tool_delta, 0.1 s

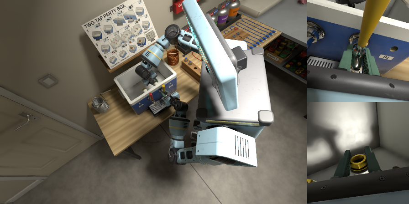R -137 933 673, 30 93 19, 78 -36 51, 30. L -66 916 558, -53 36 77, 82 0 57, 23. Base. Camera 1079, -14 87 46, 99 16 0

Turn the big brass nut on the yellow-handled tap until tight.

R499501499482499500470 L500500500499500501477 B500500500
